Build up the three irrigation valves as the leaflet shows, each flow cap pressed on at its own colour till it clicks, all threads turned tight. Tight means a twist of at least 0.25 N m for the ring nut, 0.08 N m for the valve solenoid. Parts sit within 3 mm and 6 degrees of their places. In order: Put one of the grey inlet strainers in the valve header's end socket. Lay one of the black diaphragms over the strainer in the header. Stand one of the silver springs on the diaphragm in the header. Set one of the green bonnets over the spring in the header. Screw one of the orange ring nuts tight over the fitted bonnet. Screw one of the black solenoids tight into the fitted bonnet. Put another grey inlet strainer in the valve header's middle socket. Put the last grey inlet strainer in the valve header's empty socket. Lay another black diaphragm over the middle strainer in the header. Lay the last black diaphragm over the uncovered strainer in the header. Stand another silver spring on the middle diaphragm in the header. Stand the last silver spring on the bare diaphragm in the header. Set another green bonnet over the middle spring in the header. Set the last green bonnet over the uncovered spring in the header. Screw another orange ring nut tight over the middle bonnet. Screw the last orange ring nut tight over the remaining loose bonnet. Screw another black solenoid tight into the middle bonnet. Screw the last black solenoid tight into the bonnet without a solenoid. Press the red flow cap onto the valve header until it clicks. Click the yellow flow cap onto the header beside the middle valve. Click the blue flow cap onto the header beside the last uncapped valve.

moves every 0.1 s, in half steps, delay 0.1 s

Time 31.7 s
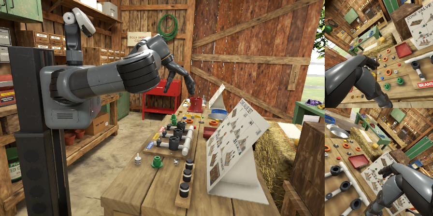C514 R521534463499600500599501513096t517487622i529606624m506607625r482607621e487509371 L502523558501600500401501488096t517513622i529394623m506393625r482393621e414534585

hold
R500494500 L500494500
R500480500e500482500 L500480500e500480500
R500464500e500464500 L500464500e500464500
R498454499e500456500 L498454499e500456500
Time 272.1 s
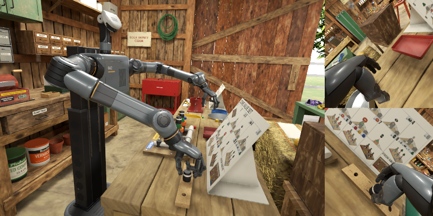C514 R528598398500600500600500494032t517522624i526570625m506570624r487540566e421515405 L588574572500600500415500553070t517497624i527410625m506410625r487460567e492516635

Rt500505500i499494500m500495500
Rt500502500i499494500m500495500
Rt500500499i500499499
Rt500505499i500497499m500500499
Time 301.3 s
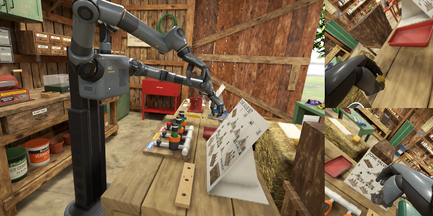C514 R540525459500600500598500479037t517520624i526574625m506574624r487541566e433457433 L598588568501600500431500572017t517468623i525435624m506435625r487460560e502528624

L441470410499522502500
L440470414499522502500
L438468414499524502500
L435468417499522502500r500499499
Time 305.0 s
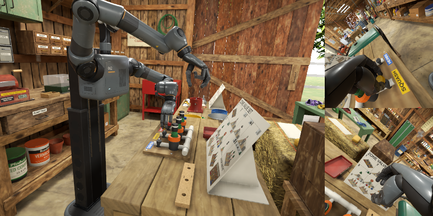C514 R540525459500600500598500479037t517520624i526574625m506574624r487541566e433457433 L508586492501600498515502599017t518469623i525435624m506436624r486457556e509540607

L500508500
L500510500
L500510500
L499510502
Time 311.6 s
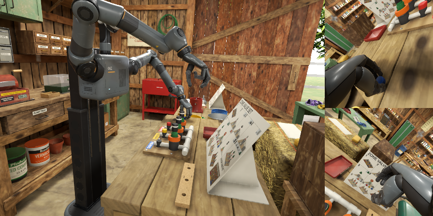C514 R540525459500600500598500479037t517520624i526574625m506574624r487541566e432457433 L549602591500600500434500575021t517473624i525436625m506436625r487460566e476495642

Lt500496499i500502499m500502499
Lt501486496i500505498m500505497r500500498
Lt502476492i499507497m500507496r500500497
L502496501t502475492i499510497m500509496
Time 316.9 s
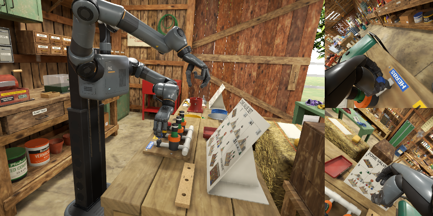C514 R540525459500600500598500479037t517520624i526574625m506574624r487541566e433457433 L501586463498600500532501595016t517470623i525437624m506436624r487458556e514543575

L500510500
L500510500
L500510500
L499508502
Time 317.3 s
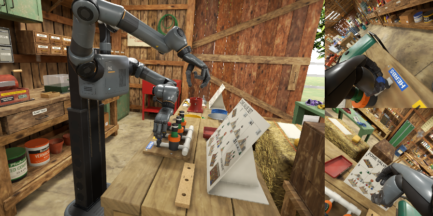C514 R540525459500600500598500479037t517520624i526574625m506574624r487541566e433457433 L501588463498600500531501595016t517470623i525437624m506436624r487458556e514544575

L499510502
L500510500
L500510500
L499510502
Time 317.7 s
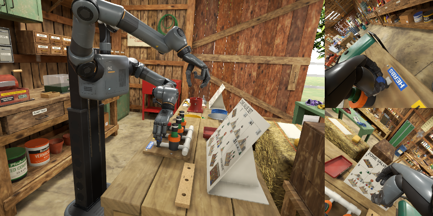C514 R540525459500600500598500479037t517520624i526574625m506574624r487541566e433457433 L501590463498600500531501595016t517470623i525438624m506436624r487458556e514545575

L499514502
L501518503
L501520503
L501522503
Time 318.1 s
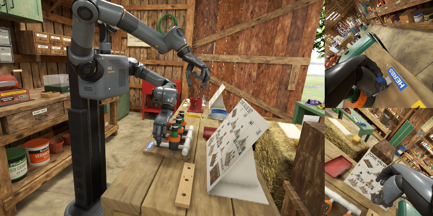C514 R540525459500600500598500479037t517520624i526574625m506574624r487541566e433457433 L501590463498600499531502595016t517470623i525438624m506437624r487458556e513545575

L503502499500500500500
L502500501502500501500
hold
hold
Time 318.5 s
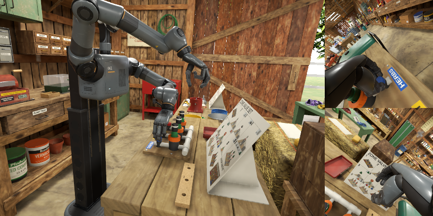C514 R540525459500600500598500479037t517520624i526574625m506574624r487541566e433457433 L501590463498600499532501595016t517470623i525438624m506437624r487458556e513545575

hold
hold
R500486500 L501504503502500501500t502480493i499509497m500510496r500499500
R500472500500502500500 L501506503t501491498i500504499m500504499
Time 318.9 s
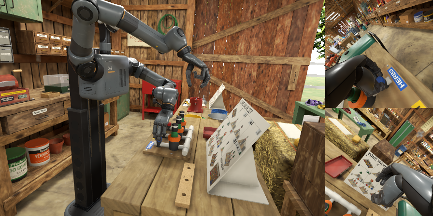C514 R540525459500600500598500479037t517520624i526574625m506574624r487541566e432457433 L501590463498600499532501595016t517470623i525438624m506437624r487458556e513545575

R500466500500510500500 L501504503t500501500i500499500m500500501r500501500
R500468500500514500500 L501498503t500501500m500499500r500501500
R502480501 L502482501t500502500i500498500m500499500
L497460501502498501500t500502500i500498500m500498499
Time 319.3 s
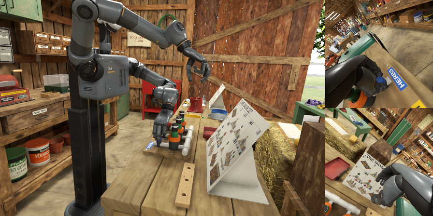C514 R540518459500600500596500472037t517520624i526574625m506574624r487541566e431455434 L501590463497600500532501595020t517472623i525436624m506434625r487458556e514544575

R500500500500502500500 L488434504500488500500t500504500i500497500m500497499
L473420509500476500500t500509500i501491500m500491500r500501505
L463418514500470500500t500514500i501485500m500486500r500500506
L458424517500470500500t500513500i501486500m500487500r500500507
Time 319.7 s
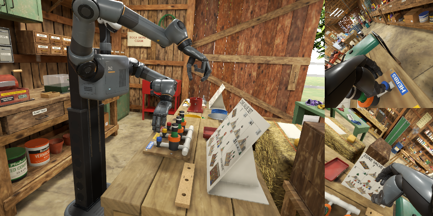C514 R540518459500600500596500471037t517520624i526574625m506574624r487541566e432455434 L496572465497600500516501599037t517480623i526427624m506426624r487459560e516540577

L463442514500476500500m500491500r500501506
L472458511500482500500
L485478505502490501500r500501503
hold
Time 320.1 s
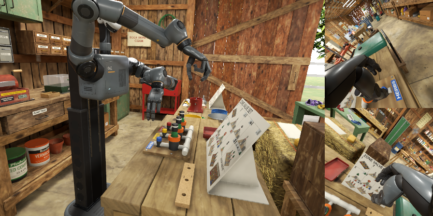C514 R540518459500600500596500471037t517520624i526574625m506574624r487541566e432455434 L490563468498600499502501600054t517488623i527418624m506418624r487460566e516538577

L498500499
hold
hold
hold
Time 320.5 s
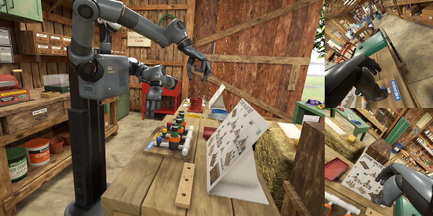C514 R540518459500600500596500471037t517520624i526574625m506574624r487541566e432455434 L489563468497600500502500600054t517489623i527418624m506417624r487460567e516538577

hold
hold
hold
hold
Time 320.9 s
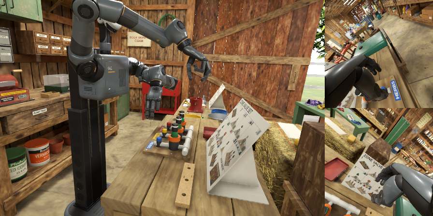C514 R540518459500600500596500471037t517520624i526574625m506574624r487541566e432455434 L489563468497600500502500600054t517489623i527418624m506417624r487460567e516538577

hold
hold
hold
hold
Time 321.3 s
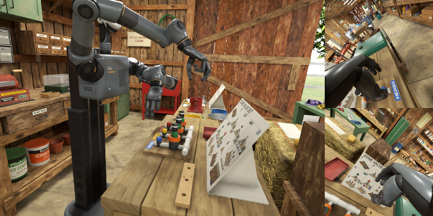C514 R540518459500600500596500471037t517520624i526574625m506574624r487541566e432455434 L489563468497600500502500600054t517489623i527418624m506417624r487460567e516538577

done
